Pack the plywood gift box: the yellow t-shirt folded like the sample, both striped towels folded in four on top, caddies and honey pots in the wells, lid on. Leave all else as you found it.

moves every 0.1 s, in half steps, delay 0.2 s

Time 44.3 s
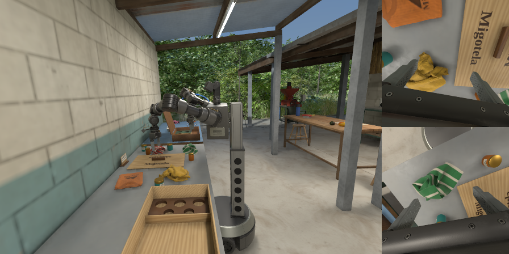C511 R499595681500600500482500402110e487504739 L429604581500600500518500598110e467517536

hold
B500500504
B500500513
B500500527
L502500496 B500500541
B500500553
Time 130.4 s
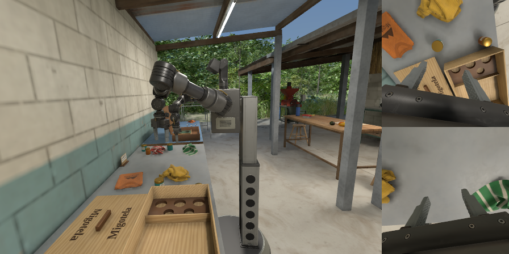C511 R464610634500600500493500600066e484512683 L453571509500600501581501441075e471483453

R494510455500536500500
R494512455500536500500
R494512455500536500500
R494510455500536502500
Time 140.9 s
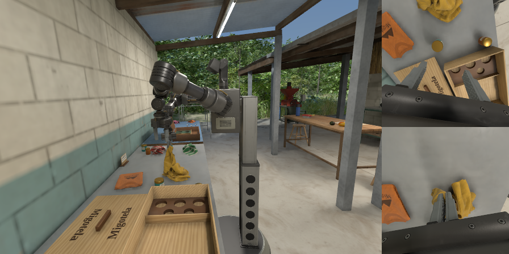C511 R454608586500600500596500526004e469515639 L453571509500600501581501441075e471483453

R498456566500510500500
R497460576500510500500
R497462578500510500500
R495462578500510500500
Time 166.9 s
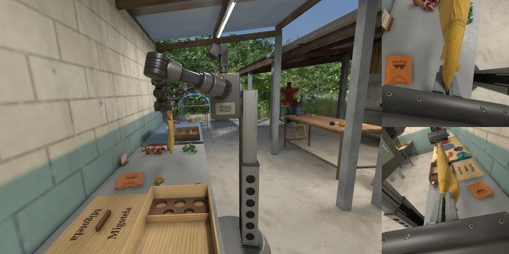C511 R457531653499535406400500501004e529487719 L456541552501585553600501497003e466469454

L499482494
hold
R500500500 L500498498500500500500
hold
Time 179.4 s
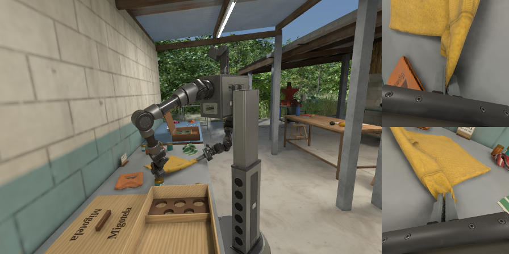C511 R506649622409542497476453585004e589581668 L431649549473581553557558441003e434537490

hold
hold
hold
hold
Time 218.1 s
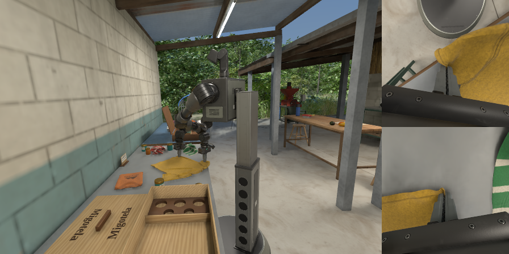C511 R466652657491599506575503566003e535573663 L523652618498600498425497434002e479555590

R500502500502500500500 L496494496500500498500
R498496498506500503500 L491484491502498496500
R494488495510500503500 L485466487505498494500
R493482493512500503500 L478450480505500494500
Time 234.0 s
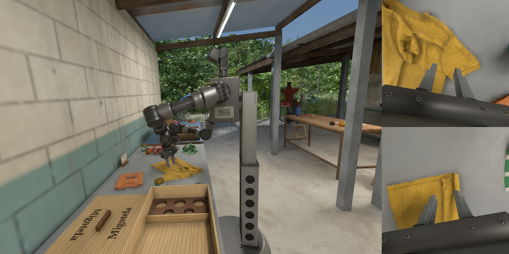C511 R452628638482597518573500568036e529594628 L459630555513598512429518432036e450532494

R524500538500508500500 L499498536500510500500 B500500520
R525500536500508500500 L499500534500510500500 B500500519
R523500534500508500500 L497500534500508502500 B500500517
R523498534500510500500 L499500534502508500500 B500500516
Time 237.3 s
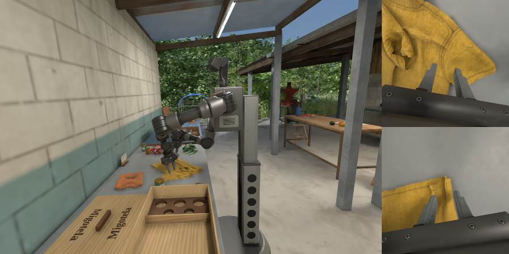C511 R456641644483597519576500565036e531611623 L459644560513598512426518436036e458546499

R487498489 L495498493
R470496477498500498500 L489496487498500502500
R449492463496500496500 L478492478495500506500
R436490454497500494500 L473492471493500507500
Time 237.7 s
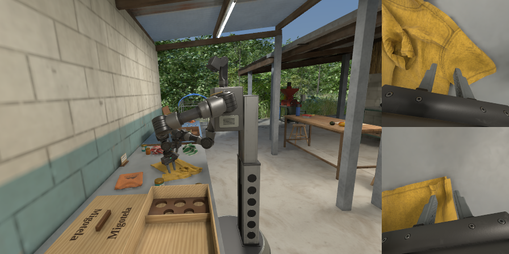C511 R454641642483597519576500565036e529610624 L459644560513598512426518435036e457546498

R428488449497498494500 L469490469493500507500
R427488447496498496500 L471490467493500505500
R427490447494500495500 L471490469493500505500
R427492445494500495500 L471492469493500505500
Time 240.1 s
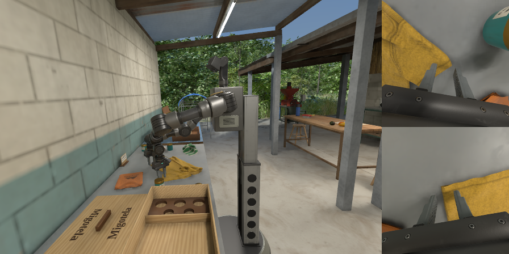C511 R410649611495599510575497566036e483581628 L442649542502600502425503434036e457545494

R502512500 L504512500
L500506500
hold
R500500500
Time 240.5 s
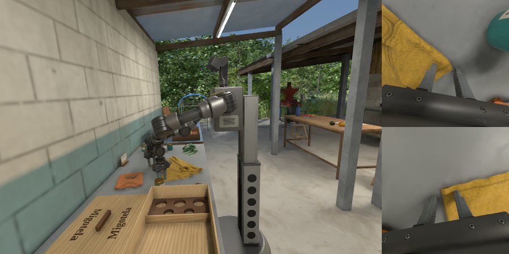C511 R410651611495599510575497566036e483581628 L443652542502600502425503434036e458547494

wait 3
R500502500
L500502500
R500504500
R500504500 L502504500
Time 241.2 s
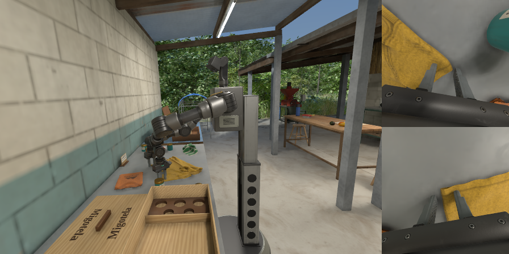C511 R410652611495599510575497566036e483580628 L443652542502600502425503434036e458547494

R502506502500500500494 L502504500500498500493
R504504502 L504504502
R506504505500500500486 L504502504500500500486
R506504505 L505502507
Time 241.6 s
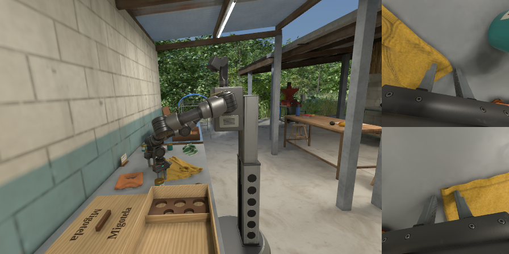C511 R411652611495599510575497566030e483580628 L443652543502600502425503434029e458547494

R505504507500500500493 L506502505498500500493
R505504507 L506504505
R505506507500500500494 L506504505500500500494
R505504507 L506504505
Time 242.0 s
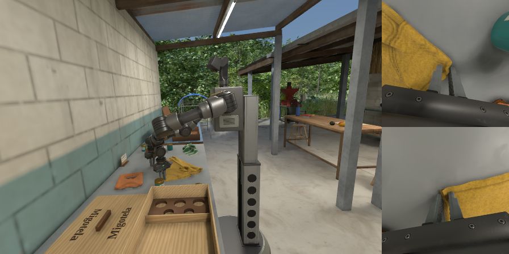C511 R412652612495599510575497566015e484582629 L444652543502600501425502434014e458547495

R505506507500500500495 L506504505500500500495
R507506507 L504504504
L504504504
hold
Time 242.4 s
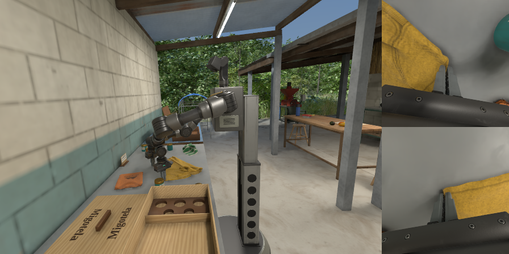C511 R412652613495599510575498566003e485583629 L445652544502600502425503434003e458548496

R502504504
hold
hold
hold
R502500502 L503492506
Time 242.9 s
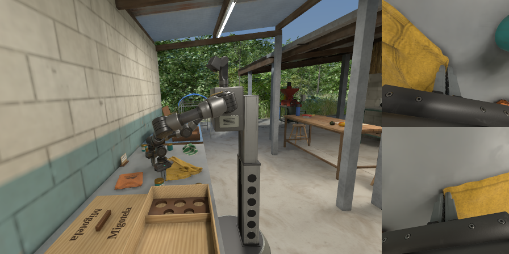C511 R413652613495599510575498566003e485583630 L445652545502600502425503434003e458548496

R504494504498500500500 L509478511498500502500
R506486505498500502500 L512458519498500504500
R507480507498500504500 L516446524498500504500
R510476505498500504500 L519438528498500504500
R511476507496500504500 L523442528496500504500
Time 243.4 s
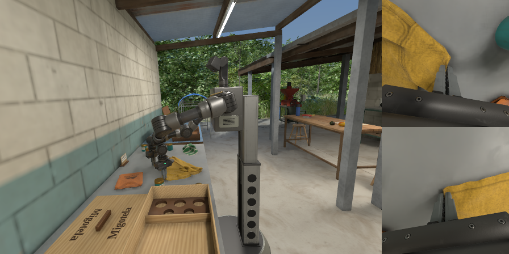C511 R413650614494599509575499566003e488586630 L447647547500600501425501434003e457544497

R513480509496500504500 L529448533
R517484514496500504500 L535456537
R517486516495500506500 L542462542
R519488516495500506500 L544466542498500502500
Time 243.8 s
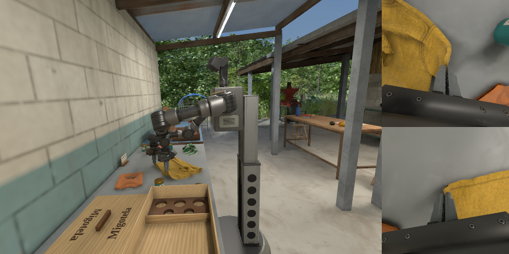C511 R415646615492599506575502566003e491589630 L451637552498600499425498434003e456539500

R521490516495500506500 L546466545e497464550
R520490518495500506500 L546470543e499460556
R520492518495500506500 L546480545
R520496518495500506500 L548490545498500500500
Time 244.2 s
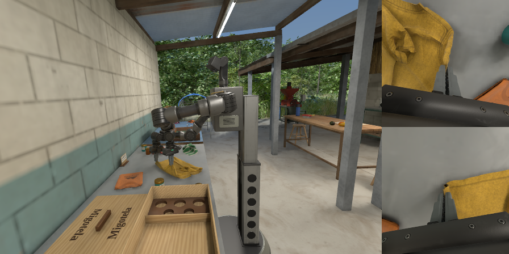C511 R419643618488599503575507566003e498594629 L460629561497600498425497434003e455532511

R519502516495500506500 L548504547498500502500e512490569
R519506516495500506500 L550514545498500504500e515492574
R519508516495502506500 L550520545e519504572
R520510518495500506500 L550524545498500502500
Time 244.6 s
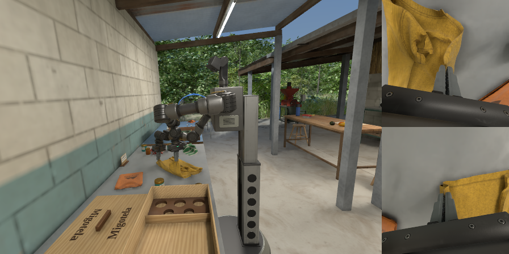C511 R423643622484599500574512566003e503598628 L469628570497600497425495434003e457530523

R519510516495500506500 L546530543498500502500
R519514516495500506500 L543534538
R517516514493500505500 L539542532500500502500
R519522514493500505500 L534550527500500504500e527554535
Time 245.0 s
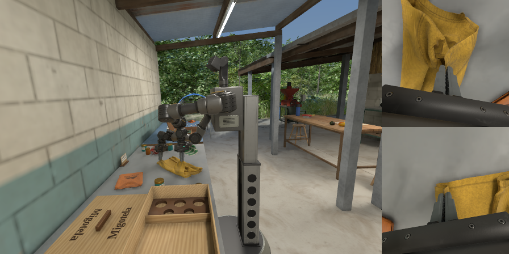C511 R427645625480598497574517565003e508601628 L479633579495600495425493434003e462535535

R515520513493500507500 L528550521
R513518511495500506500 L523542516
R507512507495500506500 L515532511
R506508505 L511524507498500500500
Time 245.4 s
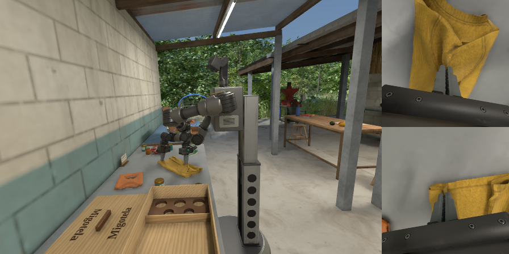C511 R430648627477597493573522564003e512604629 L485641583494600495425492434003e466543539

R504504502
L502504502
hold
hold
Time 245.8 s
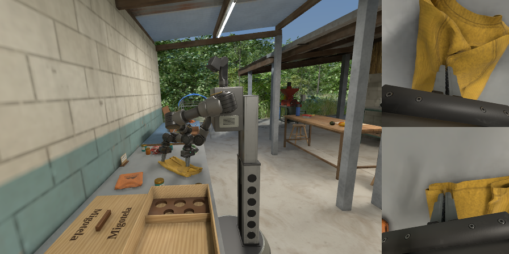C511 R431650629474596491573525564003e515605630 L487646585494600494425491434003e468547542

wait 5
L502502500500500502500
L502506500
L504508502
L504508502498500502500
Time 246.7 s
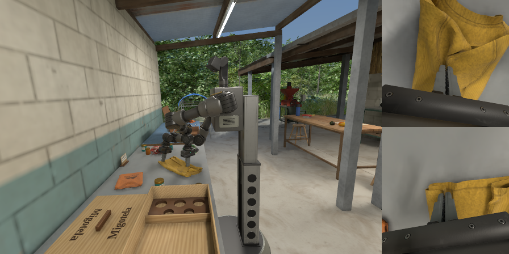C511 R431650628475596491573525564003e515605630 L487646585493600494425491434003e469547543

L504508502
L502506502
L502504502
hold
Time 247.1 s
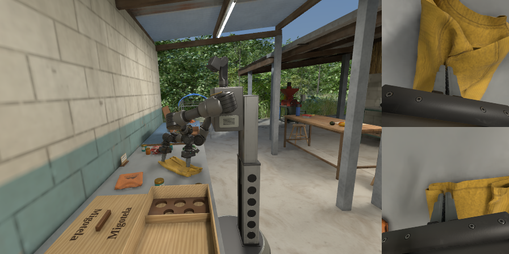C511 R431650628474596491573525564003e515605630 L488648586492599493425490434003e470548544

hold
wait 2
R500500500500500500522 L500500500500500500521
hold
hold
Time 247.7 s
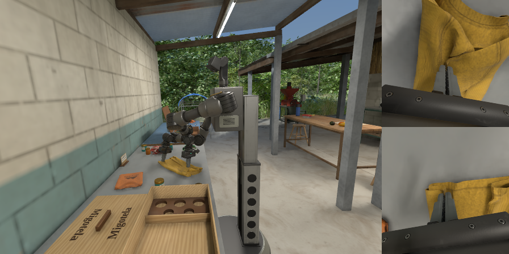C511 R431650628474596491573525564003e515605630 L488648586492599493425490434003e470549544

R500500500
hold
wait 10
R509498509500500502503 L504490504502500500503
R518492518 L505478507502498498500
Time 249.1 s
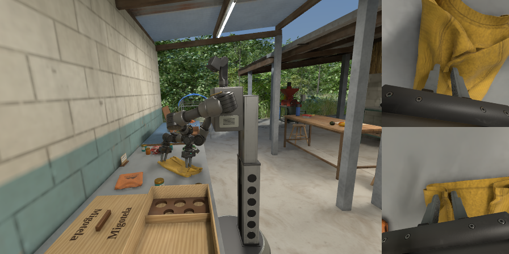C511 R431650628475596491573525564025e515605630 L488648586492599493425490434024e470549544

R526478525502502504500 L500464502504490496500
R526464525504502504500 L489454493507478493500
R522456522507504507500 L479448484509470491500
R518456518507504507500e510498455 L476450482509468491500
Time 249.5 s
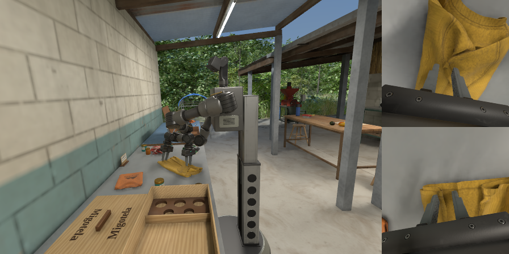C511 R435646633472596492573527563028e517606624 L488642586495600496429493430027e467545542

R511470511e520504476 L481466488507478495500
R506488505502500500500e523508494
Re525512508
Re525512512
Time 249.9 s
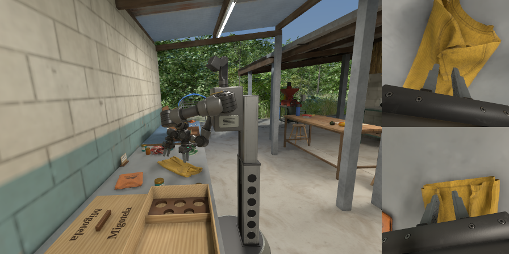C511 R438640635469595496573527563028e520606618 L484635584499600500441499419027e463542534

R500500502 L500500500
Re521510512
hold
R502498500502500500503e523510516 L498498500500498500503
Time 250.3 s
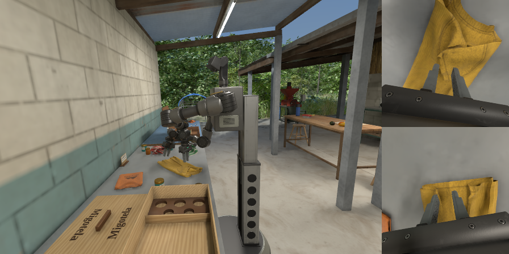C511 R438641635470595496573526563028e524608620 L484635584499600500441499420027e463542534

R503488506 L480492496500486500500
R507482511504502502504 L459486492500472498505
R507478513504502502500 L445484489502464498500
R507478513506502501500 L443486489502462500500
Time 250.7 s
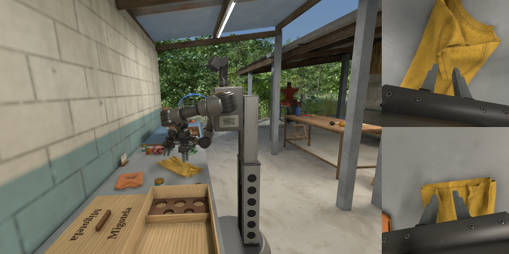C511 R438639636469595496573526564032e526609622 L482634584499600499445499416032e463541533

R507476513 L443486489500462500500
R509476515504500500504 L443484491500462500504e490476483
R509478515504500500500 L441484490500462500500
R507478515504500500500 L441484490500464502500
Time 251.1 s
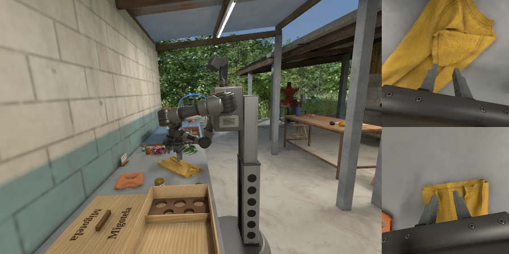C511 R440634639469595500573524564036e526609622 L470631581500600500471500404036e460538527

R507478513504502500500 L443486491500464500500
R507476513504502500504 L441484490500462500504
R509478513506502501500 L441484490500462500500
R507478515 L443484491500464500500
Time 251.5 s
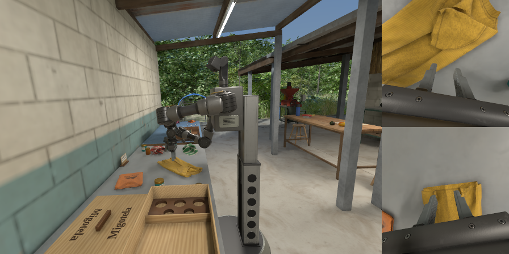C511 R441630641468595503574523564040e526609622 L458628579500600500496500400040e458535524

R507482513504500500500 L451488491500468500500e496480500
R505484511 L459490492500472500500e495474506
R503488508502500500500 L470492495500480502500
R501490506502500500503 L480494496500486500503
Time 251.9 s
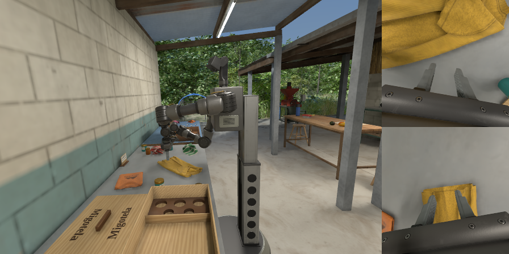C511 R442626644468595505574521564040e525609622 L448626578500600500518500402040e458532523

R502494502 L488496499
hold
hold
hold
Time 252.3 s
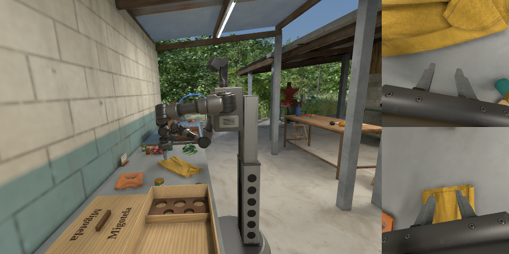C511 R443625645468595506574521564043e525609623 L445625577500600500524500403043e457531524

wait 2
Re510500517
Re517504538
Re521506554
Re517506558
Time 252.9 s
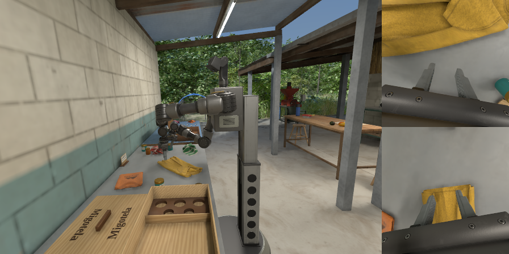C511 R443625644468595506574521564043e526609626 L445625577500600500524500403043e457531524

Re512502559
Re506500559
Re502496560
Re498492560
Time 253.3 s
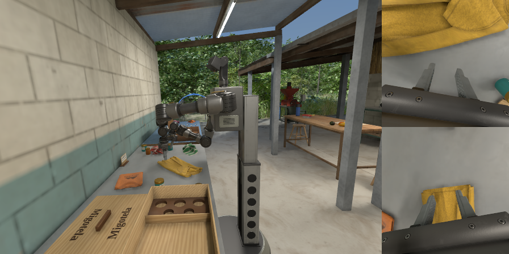C511 R443625645468595506574521564043e529610634 L445625577500600500524500403043e457531524

Re492488560
Re489486557
Re482482559
Re478478558
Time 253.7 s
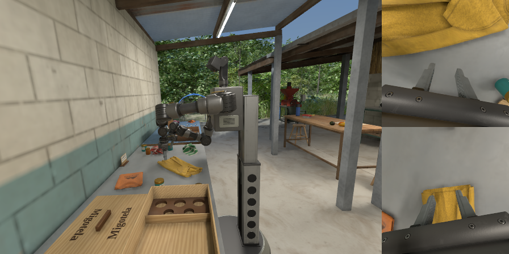C511 R443625644468594506573521565043e528608649 L445625577500600500524500403043e457531524

Re475474556
Re471472555
Re467468553
R500498500e463464551
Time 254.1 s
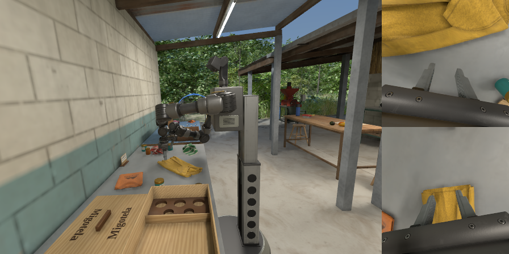C511 R443625644468594506573521565043e523603660 L445625577500600500524500403043e457531524

Re461460549
Re457456546
Re462460541
hold
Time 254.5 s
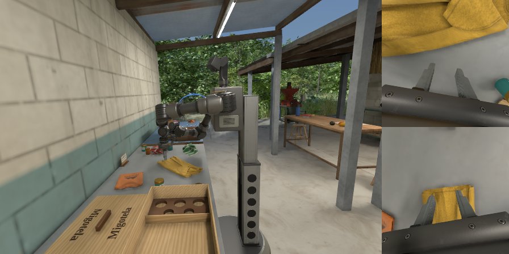C511 R443625644468594506574521564043e516596669 L445625577500600500524500403043e457531524

R500500500
hold
hold
hold
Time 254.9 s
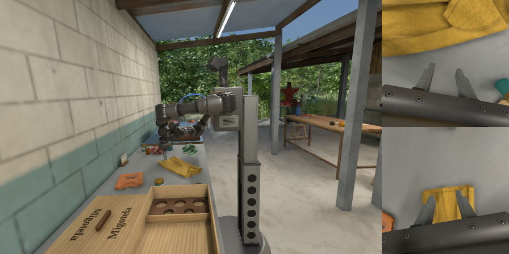C511 R443625645468595506574521564043e513593672 L445625577500600500524500403043e457531524

hold
R498498502502502502500
R493496505506502503500
R489492509510504503500
R485488511512504505500
R479484514513506507500
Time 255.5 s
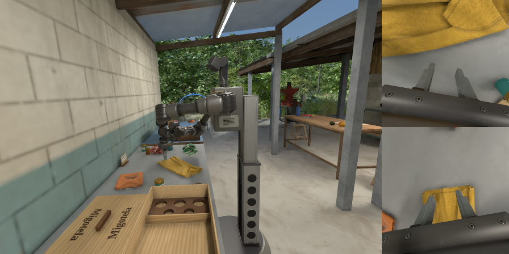C511 R442625645467594508574520564043e512592673 L445625577500600500524500403043e457531524

R474480516515506509500e489486509
R470476517519506512500e489486511
R466474515521506516500e489484513
R461470512520506518500e484480517
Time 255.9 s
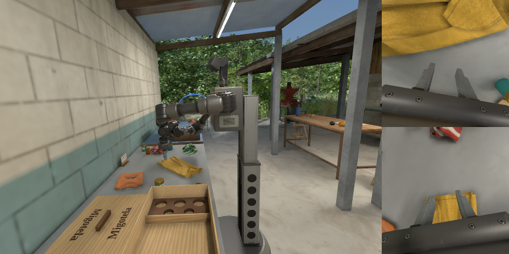C511 R438621648463591519576518563043e510589675 L445625577500600500524500403043e457531524

R455464510520506522500e482476516
R453464506520504526500e484474519
R452462499517502528500e484472521
R450464493515498530500e484470523
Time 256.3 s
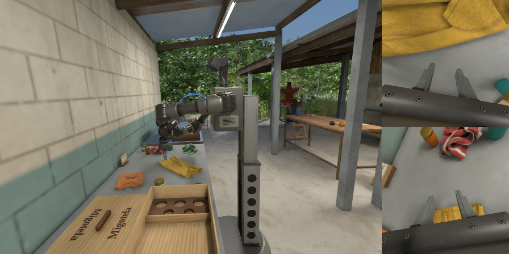C511 R430615651453582533576518562043e506584678 L445625577500600500524500403043e457531524

R451466487513494531500e484468525
R454472480509490531500e486466525
R460478474503488530500e487464527
R467486469499486528500e489460527
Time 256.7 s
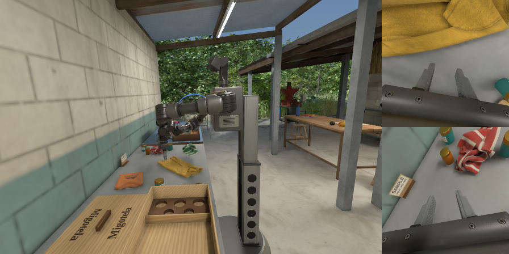C511 R420609649438567540570526566043e503578683 L445625577500600500524500403043e457531524

R477498470496484522500e491460531
R489510473493482515500e495462530
R500524478489482509500e499462532
R511536487486484503500e501462532
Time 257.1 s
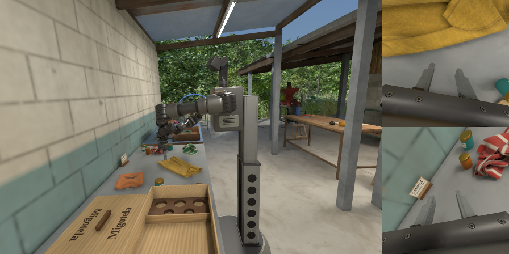C511 R414607644424555534559537572043e500569688 L445625577500600500524500403043e457531524

R522544502484490495500e505464533
R533548515481494488500e507462531
R540548524479498484500e505460529
R544546528476504480500e502460526
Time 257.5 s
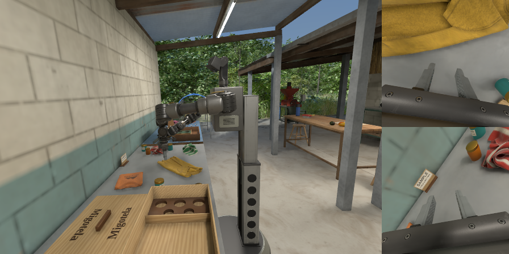C511 R416614642421557522552544573043e500561694 L445625577500600500524500403043e457531524

R541542530472510477500e498460520
R540538528466516475500e495458516
R534528523464522475500e487454511
R531520517462528472500e480454504
